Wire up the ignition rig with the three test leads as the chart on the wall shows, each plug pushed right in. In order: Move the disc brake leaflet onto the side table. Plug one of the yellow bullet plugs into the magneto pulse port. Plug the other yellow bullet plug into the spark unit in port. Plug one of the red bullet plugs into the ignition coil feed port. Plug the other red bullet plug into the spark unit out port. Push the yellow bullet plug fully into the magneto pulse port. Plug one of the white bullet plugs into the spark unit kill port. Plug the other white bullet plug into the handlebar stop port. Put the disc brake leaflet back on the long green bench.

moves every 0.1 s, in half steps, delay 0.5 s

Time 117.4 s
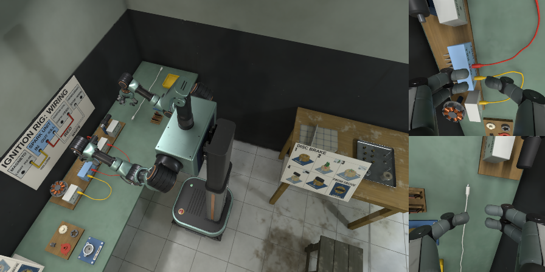C559 R370820503480598506404479518023t500480630i512520631m488520630e447800474 L334820397482598506588519457024t500521630i512480631m488480630e411800368

hold
hold
L500500496
hold
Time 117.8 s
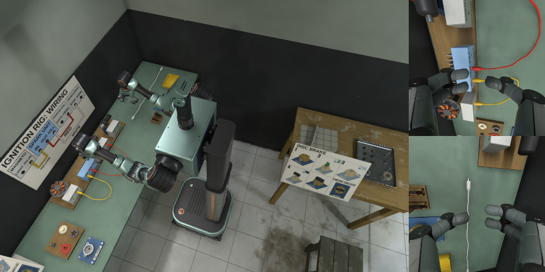C559 R370820503481598507404480520023t500480630i512520631m488520630e447800474 L334820398481598506589520460024t500521630i512480631m488480630e411800368

hold
hold
B500498500
B500492500
B500482500
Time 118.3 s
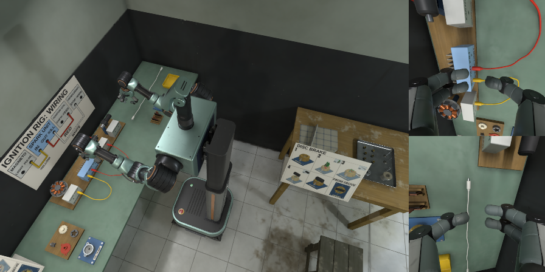C559 R370820503481598507404480520023t500480630i512520631m488520630e447800474 L334820397481598506589520460024t500521630i512480631m488480630e411800368

B500472501
L505496509 B501463501
B501454501
B500447500
B500441501
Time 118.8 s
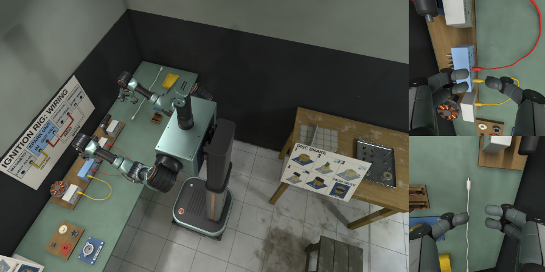C559 R370820504481598507404480520023t500480630i512520631m488520630e448800477 L334821398482598507589520460024t500521630i512480631m488480630e412800371

B501436501
B501432501
B500429501
B500429501
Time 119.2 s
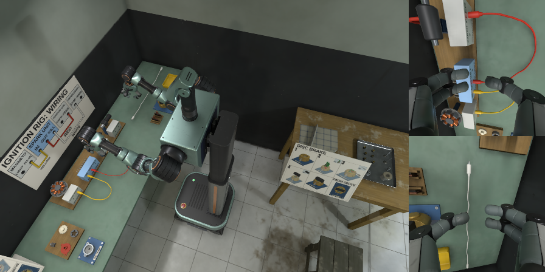C559 R376820523481598507404480519023t500480630i512520631m488520630e454800494 L341821417482598507590520460024t500521630i512480631m488480630e418800388

B501427501
B501430500
B501431500
B500434501
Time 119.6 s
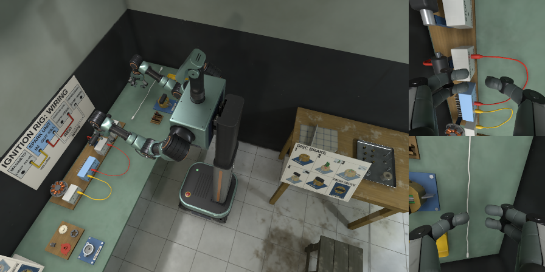C559 R385820549481598506404480519023t500480630i512520631m488520630e462800520 L350820443481598506590520460024t500521630i512480631m488480630e427800414

B501440501
B501446501
B501454500
B500462500
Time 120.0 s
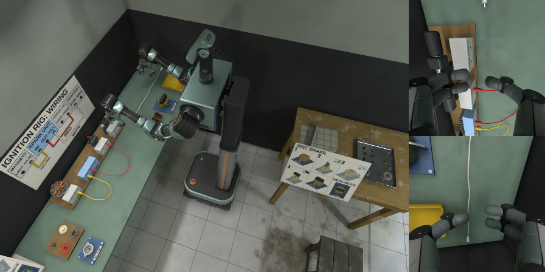C559 R394820577481598506404480519023t500480630i512520631m488520630e472800549 L359820471481598506590520460024t500521630i512480631m488480630e437800442

B500471500
B500480501
B500490501
hold
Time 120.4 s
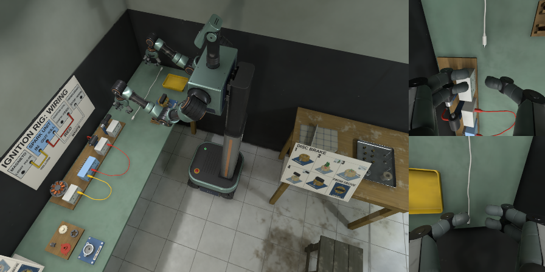C559 R401820597481598506404480519023t500480630i512520631m488520630e479800570 L366820491481598506590520460024t500521630i512480631m488480630e444800464

hold
hold
hold
hold
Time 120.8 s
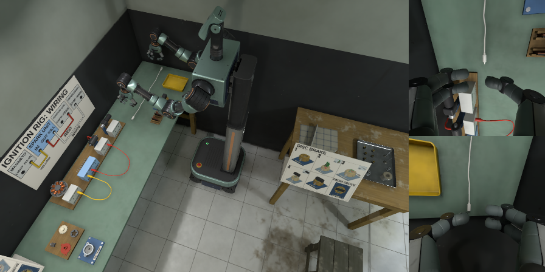C559 R404820607481598506404480519023t500480630i512520631m488520630e482800579 L370820501481598506590520461024t500521630i512480631m488480630e447800472

R503508506498500498500 L502506500498500498500
R503518510497502492500 L500518498497500492500
R504534517495502485500 L496536496495500485500
R504552524494502481500 L494550497494500481500
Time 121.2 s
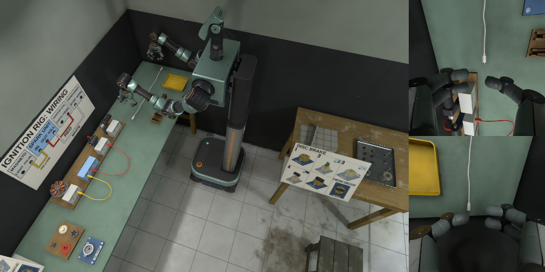C559 R404820606481598507404480519023t500480630i512520631m488520630e482800579 L369820500481598506590520461024t500521630i512480631m488480630e447800472

R503568526494502481500 L496566498494500481500
R506578525494502483500 L498574498496500483500
R506576517495502487500 L500574498497500490500
R505566507 L502566498499500494500
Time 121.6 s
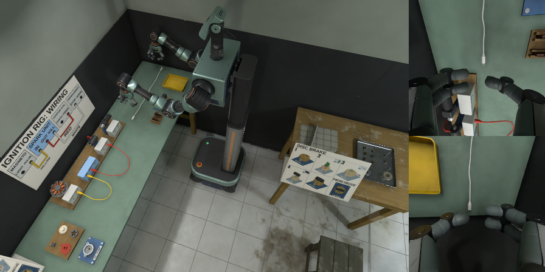C559 R404823608485599505403484520023t500480630i512520631m488520630e481798580 L370823501485599505591515460024t500521630i512480631m488480630e445799471

R502546500 L502548498
R502530498 L502530498
R502514498 L502514498
hold
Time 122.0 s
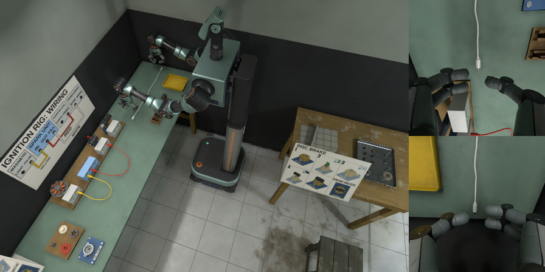C559 R405838614498600500402498521023t500480630i512520631m488520630e478795583 L368838500498600500592502460024t500521630i512480631m488480630e442797470

hold
hold
hold
hold
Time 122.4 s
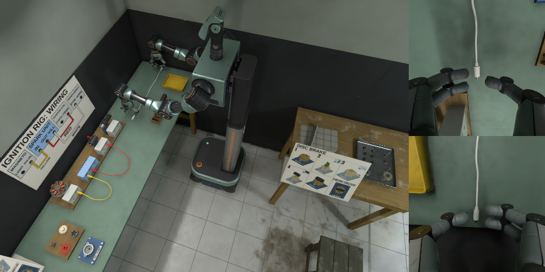C559 R405847614500600500402500522023t500480630i512520631m488520630e479795582 L368847500500600500592500460024t500521630i512480631m488480630e442797469

R502496496
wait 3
L502508498
L502522496
L502536496
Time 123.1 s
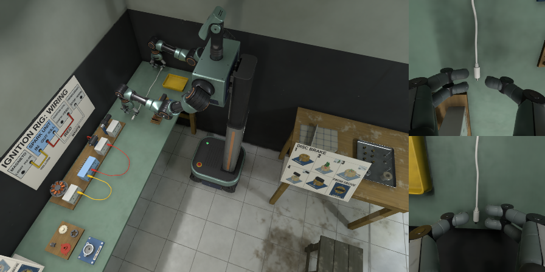C559 R405848614499600500402499522023t500480630i512520631m488520630e479796582 L368847500500600500592500460024t500521630i512480631m488480630e442797469

L500544496
L500542498
L500534498
L502520498
L502508498
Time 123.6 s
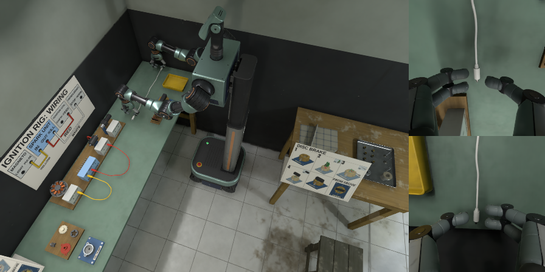C559 R405848614499600500402500522023t500480630i512520631m488520630e479796582 L368851500500600500592500460024t500521630i512480631m488480630e442798469

hold
hold
hold
Lt500494500i500505500m500505500
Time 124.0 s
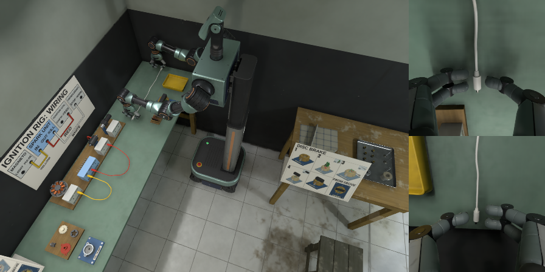C559 R405848614499600500402500522023t500480630i512520631m488520630e479796582 L368859500500600500592500460024t500521630i512480631m488480630e442798468

L502500498
Li500505500m500505500
Lt500497500i500505500m500505500
Lt500498500i500505500m500505500
Lt500498500i500505500m500505500
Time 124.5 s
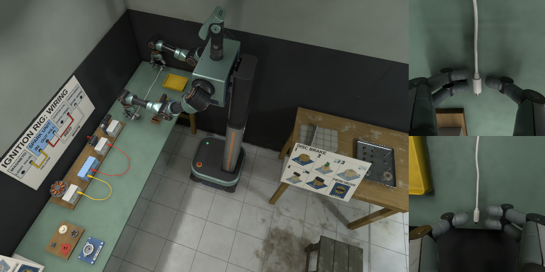C559 R405848614499600500402500522023t500480630i512520631m488520630e479796582 L368860500500600500592500460022t500520630i512481631m488481630e442798468

Lt500497500i500505500m500505500
Lt500500499i500501499m500501499
Lt500495496i500504497m500504497
Lt500490493i500508495m500509495
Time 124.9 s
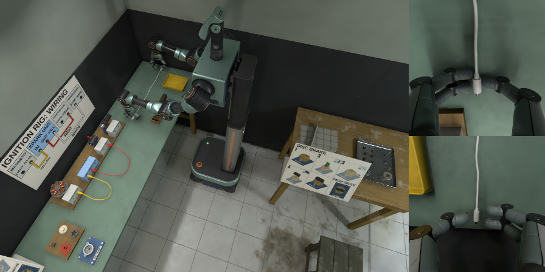C559 R405847614499600500402499522023t500480630i512520631m488520630e479796582 L368860500500600500592500460012t500515629i512487631m488486630e442798468

Lt500488493i500510495m500510495
L504498500i500509496
Lt500490495
hold
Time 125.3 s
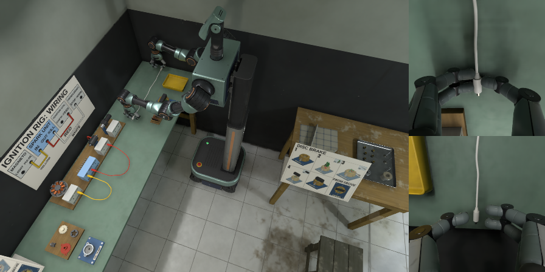C559 R405847614499600500402499522023t500480630i512520631m488520630e479796582 L368860500500600500592500460008t500515630i512489631m488489631e442798468

L502498498
hold
L502494498
L502488498
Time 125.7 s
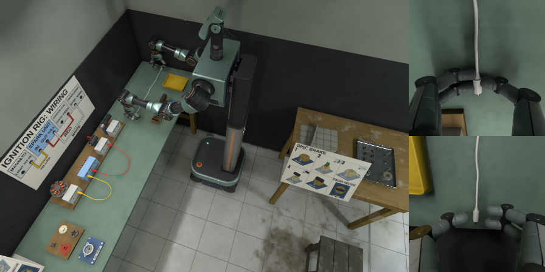C559 R405847614499600500402500522023t500480630i512520631m488520630e479796582 L368860500500600500592500460006t500513628i512491630m488490630e442798468

L499478492
L496470481
L494470475
L494478475
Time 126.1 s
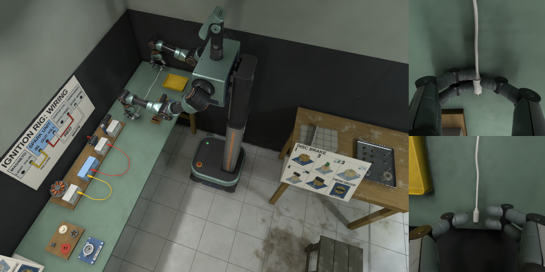C559 R405848614499600500402500522023t500480630i512520631m488520630e479796582 L368860500500600500592500460006t500513628i512491630m488490630e442798468

L496488481
L497494490
hold
hold
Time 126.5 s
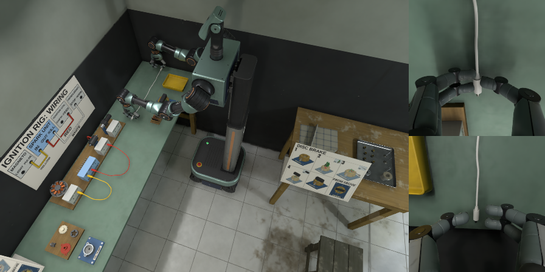C559 R405848614499600500402500522023t500480630i512520631m488520630e479796582 L368855498500600500592500460006t500513629i512491630m488490630e442798466

hold
hold
R502508498
R502520498
